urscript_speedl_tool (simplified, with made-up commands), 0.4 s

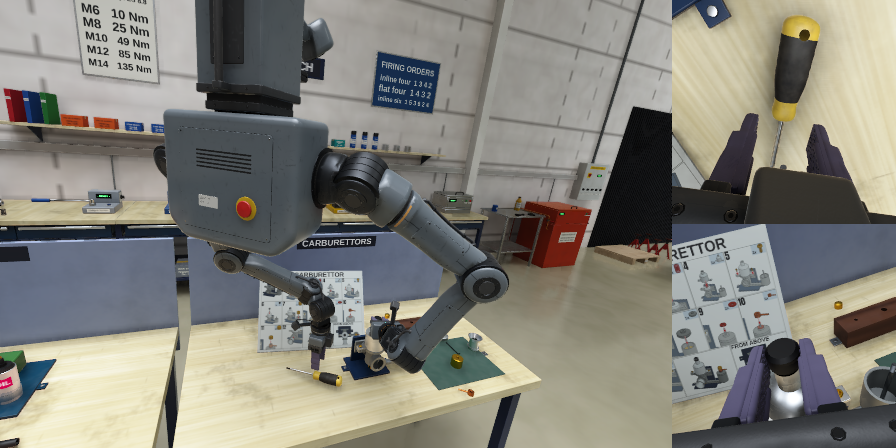R 203 614 954, -8 31 95, 100 0 8, 28. L 3 768 918, 1 100 0, -29 1 -96, 46. Base. Camera 841, 2 27 96, 100 -9 0

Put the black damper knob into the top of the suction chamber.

right: speedl(in_tool([-0.002, 0.001, 0.000, 0.00, 0.01, 0.01]), a=5)
right: rq_move(144)
left: speedl(in_tool([0.000, 0.000, 0.000, 0.00, 0.00, 0.00]), a=5)
left: rq_move(131)
set_base([0.000, 0.000, 0.000])
